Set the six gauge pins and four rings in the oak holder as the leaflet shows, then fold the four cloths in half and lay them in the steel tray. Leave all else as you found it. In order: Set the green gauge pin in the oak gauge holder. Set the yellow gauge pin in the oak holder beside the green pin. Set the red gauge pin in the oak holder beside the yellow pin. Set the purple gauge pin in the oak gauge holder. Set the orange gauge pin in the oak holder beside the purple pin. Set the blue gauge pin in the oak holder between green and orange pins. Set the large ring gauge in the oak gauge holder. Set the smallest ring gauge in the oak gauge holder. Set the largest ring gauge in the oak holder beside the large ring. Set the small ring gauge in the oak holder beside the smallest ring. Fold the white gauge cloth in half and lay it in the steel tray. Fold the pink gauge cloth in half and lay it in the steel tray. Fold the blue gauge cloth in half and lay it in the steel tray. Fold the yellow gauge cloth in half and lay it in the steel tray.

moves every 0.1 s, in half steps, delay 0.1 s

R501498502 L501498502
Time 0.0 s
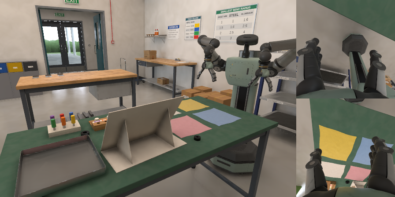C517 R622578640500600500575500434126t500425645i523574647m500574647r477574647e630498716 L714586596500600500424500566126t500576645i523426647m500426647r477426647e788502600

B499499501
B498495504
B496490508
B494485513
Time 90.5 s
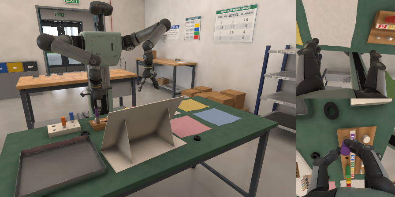C517 R418605518497600500448499586017t500482644i523505646m500517646r477588641e355502521 L498586590500600500414500449126t500576645i523426647m500426647r477426647e530470642

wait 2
R499498502
R499500502
R499502502
R499502502
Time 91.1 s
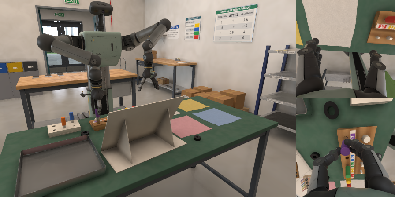C517 R419606518497600500448499586017t500482644i523505646m500517646r477588641e355502521 L498586591500600500414500449126t500576645i523426647m500426647r477426647e530470642

R499504502
R499504502
R498504501
R500504500
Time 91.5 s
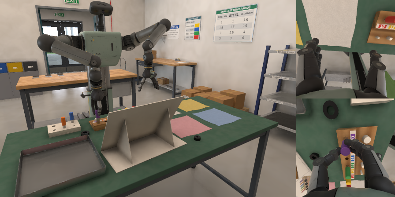C517 R419607518497600500448499586017t500482644i523505646m500517646r477588641e355503521 L498586590500600500414500449126t500576645i523426647m500426647r477426647e530470642

R499506502
R499506502
R498508501
R498508501
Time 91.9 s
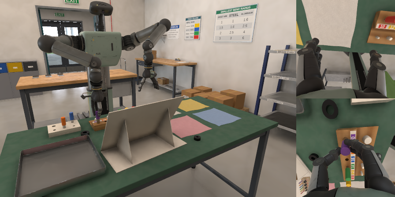C517 R419609518497600500448499586017t500482644i523505646m500517646r477588641e356504521 L498586590500600500414500449126t500576645i523426647m500426647r477426647e530470642

R498508501
R499508502
R499508502
R499506502
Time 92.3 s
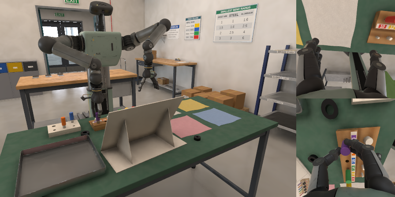C517 R419611518497600500448499586017t500482644i523505646m500517646r477588641e356505521 L498586590500600500414500449126t500576645i523426647m500426647r477426647e530470642

R499504502
Ri500499500m500488495
hold
R498498501
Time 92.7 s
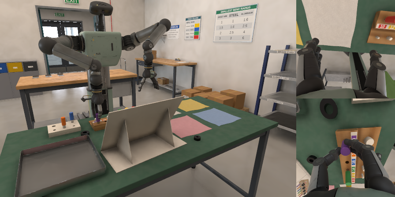C517 R419613518497600500448499586017t500482644i523505646m500517646r477588641e357506521 L498586590500600500414500449126t500576645i523426647m500426647r477426647e530470642

hold
hold
Rt500507498m500491497r500501499
Rt500502499i500499500m500497499r500501500
Rt500499500i500501500m500501500
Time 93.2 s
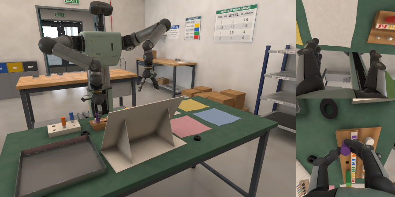C517 R419613518497600500448499586018t500482645i523505646m500517646r477587642e357506521 L498586591500600500414500449126t500576645i523426647m500426647r477426647e530470642

R499500502r500501499
Rt500499500i500502500
Rt500499500m500501500
Rt500497500i500504500m500503500
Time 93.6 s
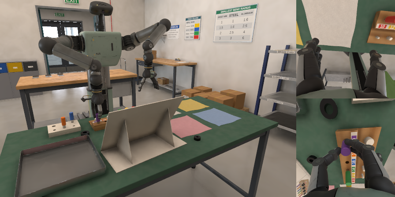C517 R419613518497600500448499586021t500480645i523507646m500519646r477587641e357506521 L498586591500600500414500449126t500576645i523426647m500426647r477426647e530470642

Rt500493500i500511500m500507500r500504498
Rt500490500i500517500m500510500r500510493
Ri500517500m500508500r500511492
Rt500496500m500503500
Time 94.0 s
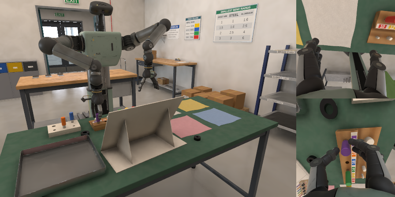C517 R419613518497600500448499586036t500473645i523519646m500527647r477593637e357506521 L498586590500600500414500449126t500576645i523426647m500426647r477426647e530470642

Rt500499500r500506494
Rm500498500r500504496
Ri500501501r500504496
Rm500499500r500504496
Rr500504496
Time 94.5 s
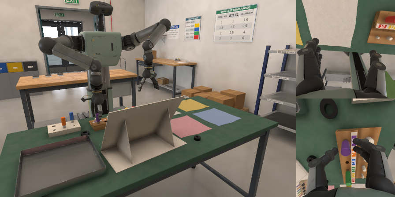C517 R419613518497600500448499586039t500471645i523527647m500527647r477598633e357506521 L498586591500600500414500449126t500576645i523426647m500426647r477426647e530470642

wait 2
R498492501
R498486501r500504496
R499480502
R499476502
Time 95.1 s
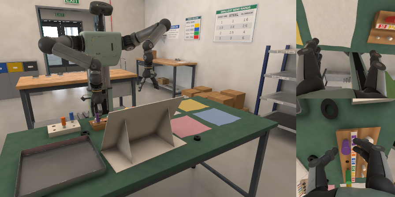C517 R419611518497600500448499586039t500471645i523527647m500527647r477598633e356505521 L498586590500600500414500449126t500576645i523426647m500426647r477426647e530470642

R499474502
R499474502r500504496
R496474499
R489474499
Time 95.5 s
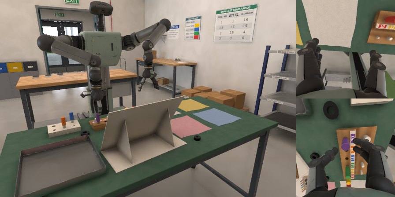C517 R419606518497600500448499586039t500471645i523527647m500527647r477597634e355503521 L498586591500600500414500449126t500576645i523426647m500426647r477426647e530470642

R481476497
R472480495
R465484493r500504497
R458488491
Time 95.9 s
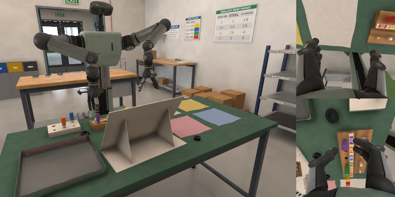C517 R414601517497600500448499586039t500471645i523527647m500527647r477597634e351500521 L498586591500600500414500449126t500576645i523426647m500426647r477426647e530470642

R452492491
R449496489r500504496e454492505
R445498488499500498500e450494508
R442498487r500504497e449500510
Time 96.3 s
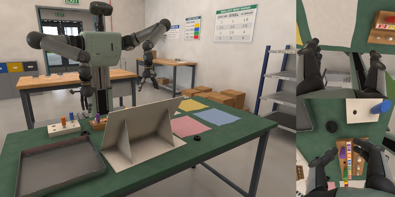C517 R404600514497600500448499586039t500471645i523527647m500527647r477600632e341499522 L498586590500600500414500449126t500576645i523426647m500426647r477426647e530470642

R440500488r500503498e447500511
R440500488r500503497e447500513
R440498486499500498500e450498516
R442498487r500502498e449500516
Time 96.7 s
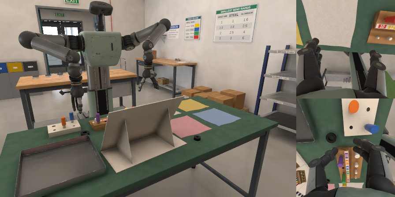C517 R391600511498600500448499586039t500471645i523527647m500527647r477601631e328498525 L498586590500600500414500449126t500576645i523426647m500426647r477426647e530470642

R445498488
R447504490
R452510491
R458512491
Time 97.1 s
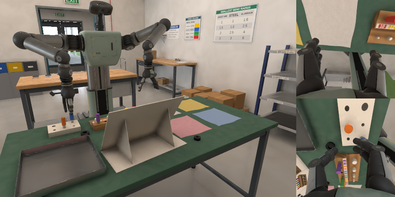C517 R379601508499600500448500586039t500471645i523527647m500527647r477601631e317499529 L498586590500600500414500449126t500576645i523426647m500426647r477426647e530470641

R465514493499500498500
R469514494
R479514498
R487514499
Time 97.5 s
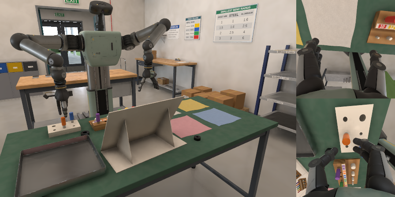C517 R371604506500600500448500586039t500471645i523527647m500527647r477601631e311501532 L498586590500600500414500449126t500576645i523426647m500426647r477426647e530470641

R496516499
R499518502
R501518504
R501518502
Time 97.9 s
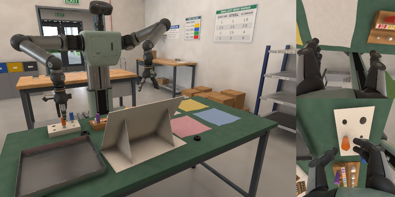C517 R370608506500600500448500586039t500471645i523527647m500527647r477601631e310502532 L498586590500600500414500449126t500576645i523426647m500426647r477426647e530470641

R501516502
R499516502
R499512502
R501506502
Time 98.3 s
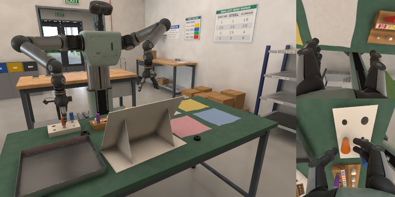C517 R370613506500600500448500586039t500471645i523527647m500527647r477601631e312504532 L498586590500600500414500449126t500576645i523426647m500426647r477426647e530470641

R501502502
hold
hold
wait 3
R503498503
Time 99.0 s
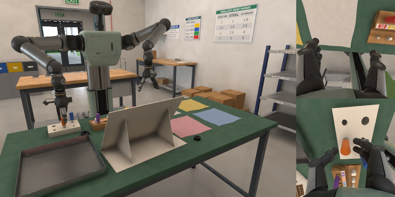C517 R370613506500600500448500586039t500471645i523527647m500527647r477601631e312504532 L498586590500600500414500449126t500576645i523426647m500426647r477426647e530470641

hold
hold
hold
R498498501t500503500i500497500m500497500r500501499
Rt500503499i500497499
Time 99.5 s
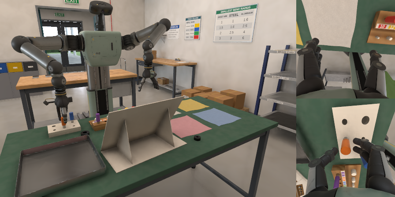C517 R370613506500600500448500586038t500471645i523527647m500527647r477601631e312504531 L498586590500600500414500449126t500576645i523426647m500426647r477426647e530470641

R498496501t500501500i500498500m500499500
Rt500503500i500496500m500497500r500502498
Rt500504500i500495500m500495500
Ri500495500
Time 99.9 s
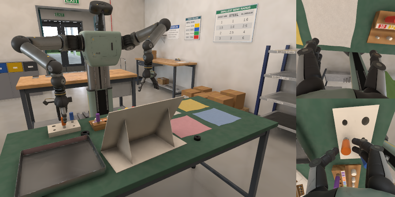C517 R370613506500600500448500586033t500474645i523524647m500524646r477600631e312504532 L498586590500600500414500449126t500576645i523426647m500426647r477426647e530470641

Rt500504500i500495500m500495500
Rt500504500i500495500m500495500
Rt500504500i500495500m500495500
Rt500504500i500495500m500495500
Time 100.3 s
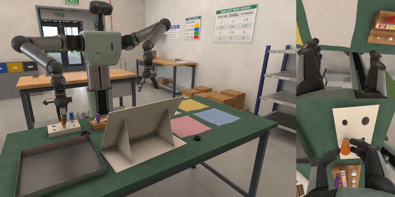C517 R370613506500600500448500586022t500478645i523518647m500518647r477600632e312504532 L498586590500600500414500449126t500576645i523426647m500426647r477426647e530470641

Rt500504500i500495500m500495500
Rt500499500i500495500m500500499
Ri500495500m500501500
Ri500494500
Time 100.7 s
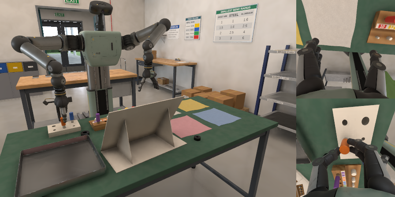C517 R370613506500600500448500586018t500480645i523512647m500516647r477600632e312504532 L498586590500600500414500449126t500576645i523426647m500426647r477426647e530470641

Rt500502500i500498499m500498500
Rt500507498i500497498m500495498r500500499
Rt500506498i500498498r500497503
Rt500505499m500497499r500496504
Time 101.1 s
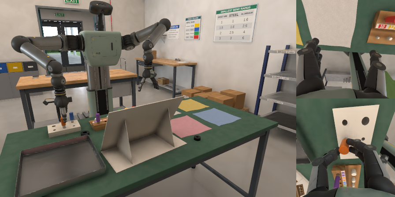C517 R370613506500600500448500586016t500481644i523510646m500514646r477598634e312504532 L498586590500600500414500449126t500576645i523426647m500426647r477426647e530470641

Rt500505499i500496498m500496499r500496503
Rt500506498i500495498r500495504
Ri500494498m500495499r500496503
Rt500506498r500497502
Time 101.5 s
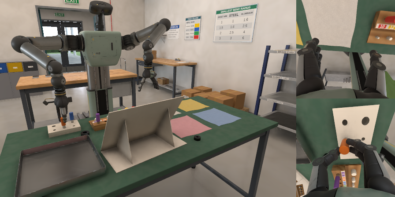C517 R370613506500600500448500586015t500481644i523510646m500514646r477592638e312504532 L498586590500600500414500449126t500576645i523426647m500426647r477426647e530470641

Rm500495498
R501496502
R501492502r500498501
R501486502
R499482502i500495498r500497502
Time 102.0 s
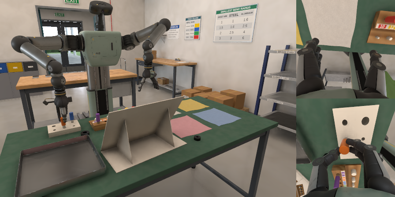C517 R370612506500600500448500586015t500481644i523510646m500514646r477588640e311504532 L498586590500600500414500449126t500576645i523426647m500426647r477426647e530470641

R499478502r500496502
R499476502
R501474502t500508497i500494497m500494498r500498501
R501474504t500509497i500493497m500493498r500497501
